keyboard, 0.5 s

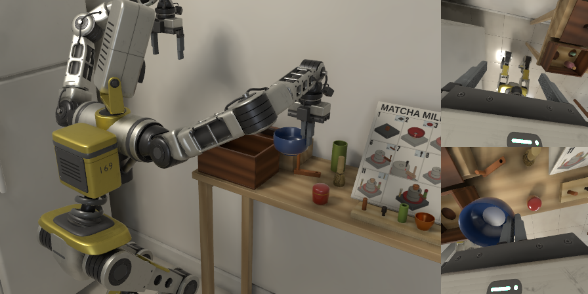R 248 559 1282, 0 100 0, 81 0 -58, 4. L -185 375 1628, 0 100 0, 77 0 -63, 110. Base. Camera 733, 0 41 91, 100 1 0

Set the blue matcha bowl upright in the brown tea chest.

R> a83 r15 w62 x4
